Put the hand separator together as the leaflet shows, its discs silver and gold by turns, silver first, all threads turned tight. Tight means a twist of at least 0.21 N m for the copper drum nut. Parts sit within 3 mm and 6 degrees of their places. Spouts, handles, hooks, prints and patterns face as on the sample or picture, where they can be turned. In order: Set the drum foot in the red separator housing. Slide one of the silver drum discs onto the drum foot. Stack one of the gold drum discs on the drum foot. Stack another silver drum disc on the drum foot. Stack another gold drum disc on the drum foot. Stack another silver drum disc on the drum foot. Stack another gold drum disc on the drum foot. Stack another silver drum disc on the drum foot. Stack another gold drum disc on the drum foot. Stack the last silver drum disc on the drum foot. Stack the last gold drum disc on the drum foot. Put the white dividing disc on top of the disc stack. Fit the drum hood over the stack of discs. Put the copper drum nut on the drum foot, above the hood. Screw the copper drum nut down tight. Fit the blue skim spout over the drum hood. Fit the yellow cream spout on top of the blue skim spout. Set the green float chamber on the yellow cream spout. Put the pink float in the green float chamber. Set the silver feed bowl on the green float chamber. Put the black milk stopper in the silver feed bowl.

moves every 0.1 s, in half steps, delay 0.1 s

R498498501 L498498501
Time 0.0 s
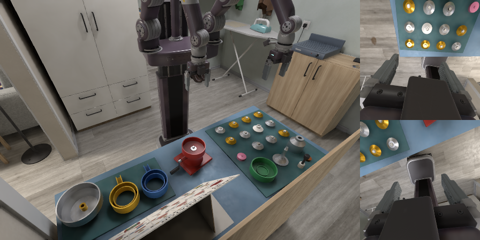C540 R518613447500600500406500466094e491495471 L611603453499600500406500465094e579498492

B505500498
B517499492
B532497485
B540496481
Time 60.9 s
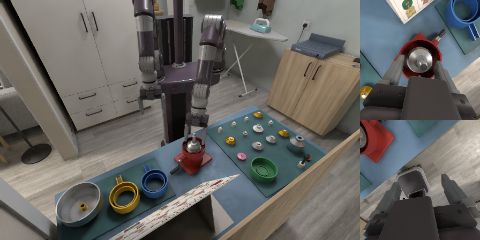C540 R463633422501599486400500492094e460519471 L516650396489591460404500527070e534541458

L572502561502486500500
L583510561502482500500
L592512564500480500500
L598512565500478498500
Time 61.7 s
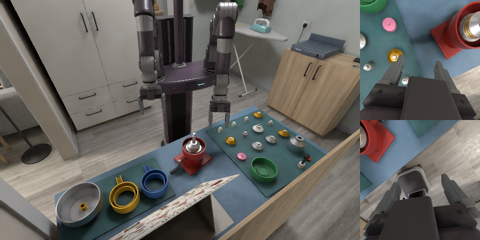C540 R463633422501599486400500492094e460519471 L549653420500591459400500499070e550535468

L600514567502466498500
L599514569500464498500
L597514569500462498500
L597514569500460498500
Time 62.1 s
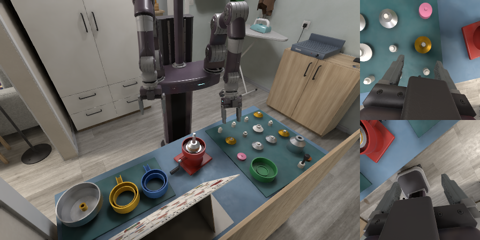C540 R463633422501599486400500492094e460519471 L569656434509591460403499476070e562536471

L594512566500460498500
L592512566500460498500
L590512563502458498500
L589512563502458498500
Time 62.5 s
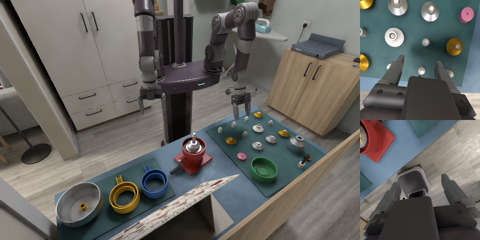C540 R464633422501599486400500492094e460519471 L588659447520591464413499450070e574538475

L586512564500460498500
L588512565500460498500
L590512567500460498500
L590516565502460498500
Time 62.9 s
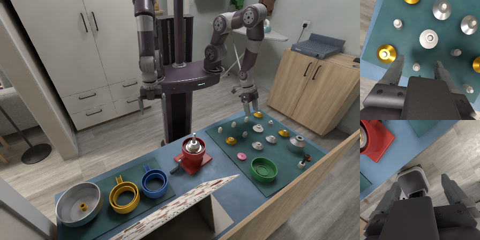C540 R464633422501599486400500492094e460519471 L605662460528591471431499428070e585540482

L586524564502462498500
L566542552500472498500
L540560531500482498500
L517560514
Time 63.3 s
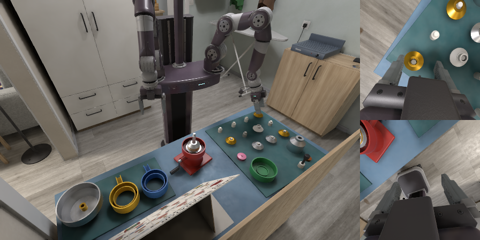C540 R464633422501599486400500492094e460519471 L621671472534591479449499414070e596548486

L505546505
L500526500
L498510500
hold
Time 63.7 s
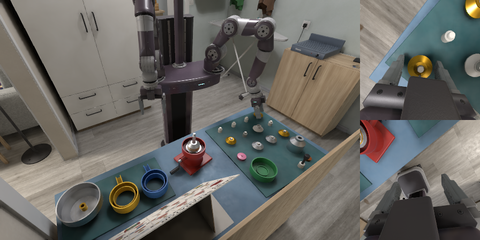C540 R464633422501599486400500492094e460519471 L622677472535591480450500413070e600555485

hold
hold
hold
Le466502515
L498498500
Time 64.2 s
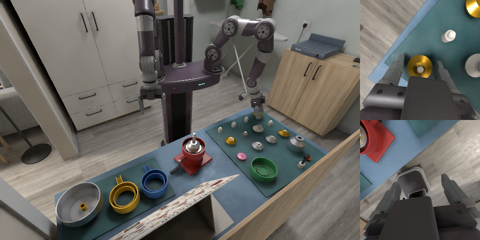C540 R464633422501599486400500492094e460519471 L622677472535591480450500413070e599555485

hold
Le473502510
Re500500498 Le475502513
L498500502
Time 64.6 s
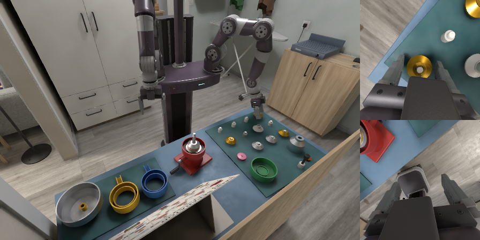C540 R464633422501599486400500492094e460519471 L622677472535591480450500413070e596555486

hold
L500498500500500500483
hold
hold
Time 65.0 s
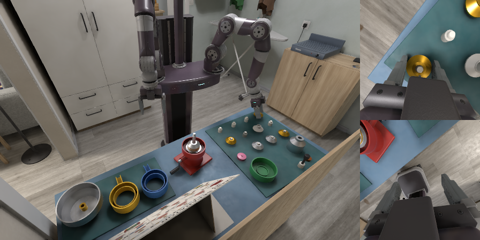C540 R464633422501599486400500492094e460519471 L622677472535591480450500413057e596555487

L498490502
L498476502
L489454493500504500500
L475432482500510500500
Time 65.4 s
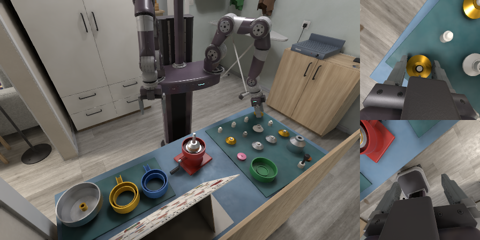C540 R464633422501599486400500492094e460519471 L620671471535591479448500414057e593551487

L451430464500520500500
L426444445500530500500
L411458431500538500500
L408462426500542502500
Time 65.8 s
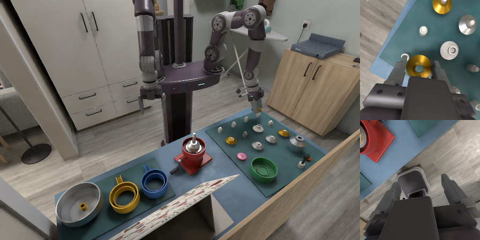C540 R464633422501599486400500492094e460519471 L606660459531591473431501427057e580540485

L409462429500542502500
L409462431500542502500
L407462430498544502500
L405462430498544502500
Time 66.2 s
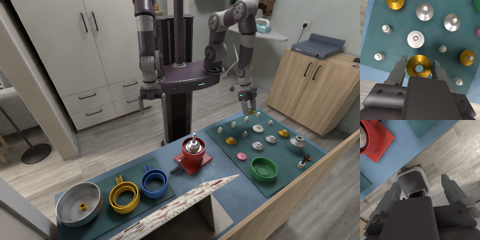C540 R464633422501599486400500492094e460519471 L590653447523591466415501447057e567534483

L405460430500542502500
L403458429500540502500
L402458427500540502500e457480492
Re500502500 L402458427500538502500e460480485
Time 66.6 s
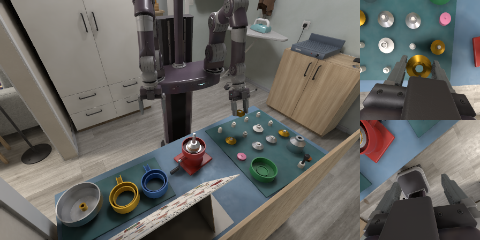C540 R463633422501599486400500492094e460518471 L569644431511591461403501476057e557529482

L400458426500536502500e463484484
L399460428500534502500
L411462439500528502500
L431474458500520502500
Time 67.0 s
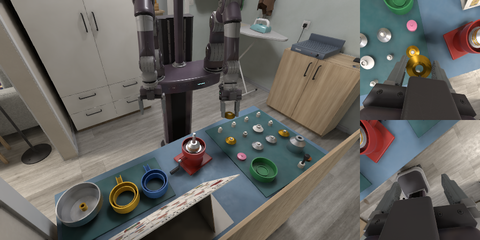C540 R463633422501599486400500492094e460519471 L552637418501592460400500497057e551525478

L450480468498512502500
L459482474498510500500
L462484475500510500500
L456486470500512500500
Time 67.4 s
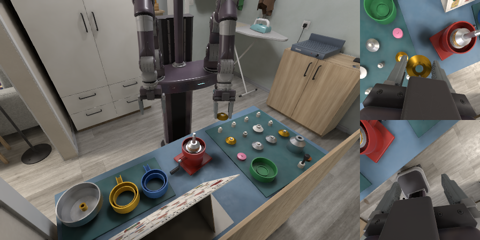C540 R463633422501599486400500492094e460519471 L544634412498591460400500505057e547525477

L433484452500516500500
L411482437500520500500
L403490431500522500500
L403500431498522502500
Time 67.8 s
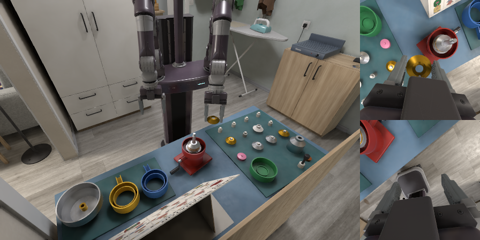C540 R463633422501599486400500492094e460519471 L526632399493592461402501519057e541528470

L410510435498518502500
L422514444498514502500
L445514461498510502500
L466508478498506502500
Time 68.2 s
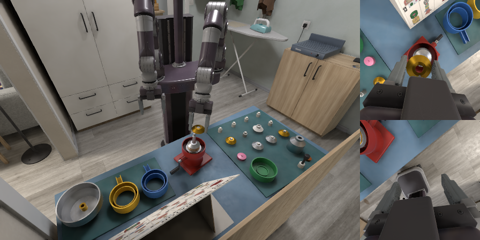C540 R463633422501599486400500492094e460519471 L512635388489591461404501528057e534536462

L485502493
hold
L502500502
hold
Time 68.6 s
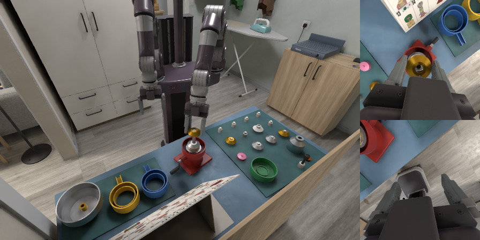C540 R463633422501599486400500492094e460519471 L511635387489591461404500528057e533537461

L502504502
L503516503
L503534503
L502560502
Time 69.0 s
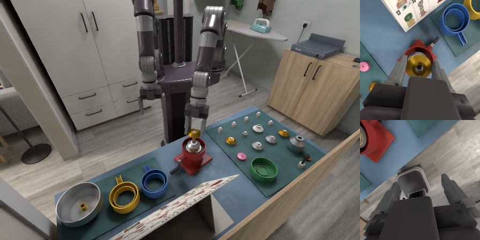C540 R463633422501599486400500492094e460519471 L511639387489591461404500528057e532539459

L500574502
L502564502500502500500
L502540502
L502518502
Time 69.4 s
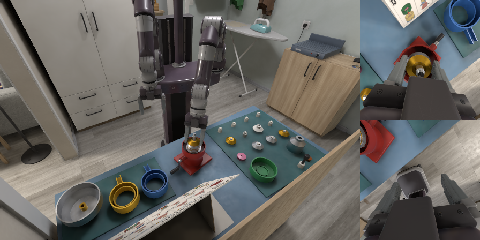C540 R463633422501599486400500492094e460519471 L511652387489591461404500529057e531546454

hold
L502498502
hold
hold
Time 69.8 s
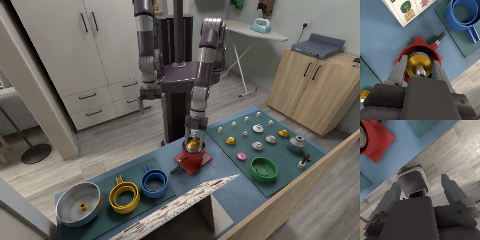C540 R463633422501599486400500492094e460519471 L511652387489591461404500529057e531547454

hold
L503496503
hold
hold
L501498504500500500513
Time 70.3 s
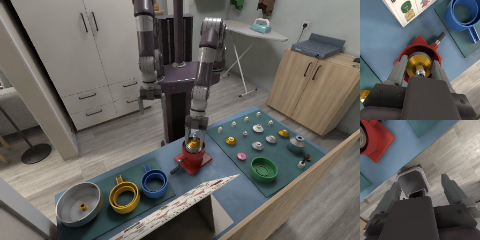C540 R463633422501599486400500492094e460519471 L512652387489591461404500529057e531547454

hold
L502498502
hold
hold
L504496511
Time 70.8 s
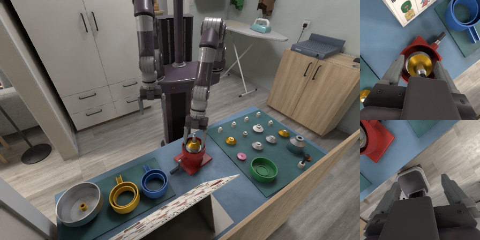C540 R463633422501599486400500492094e460519471 L512652388489591461404500529070e531547454

L507492522
L521486542500496500500
L540482558500494500500
L566488562500488502500
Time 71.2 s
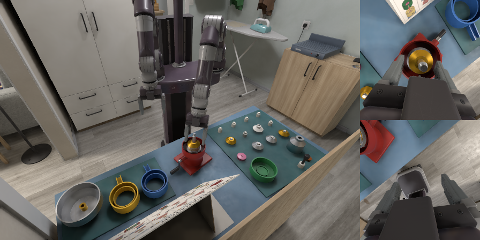C540 R463633422501599486400500492094e460519471 L514651393489591461404500527070e533542458

L588498554500482502500
L605510536500476500500
L615516519502474498500
Re500500502 L621520508502472498500e555504482
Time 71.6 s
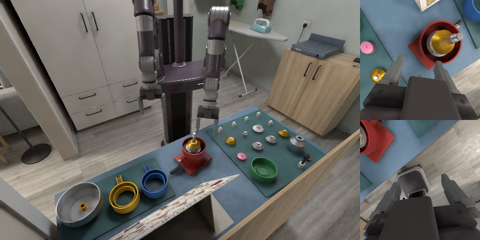C540 R463633422501599486400500492094e460519471 L532651403494591459401500515070e542538461

L621522507500470500500e558510480
L623524507500468500500e559516482
L623524507500470498500e560520489
L621522507500470498500e562520489
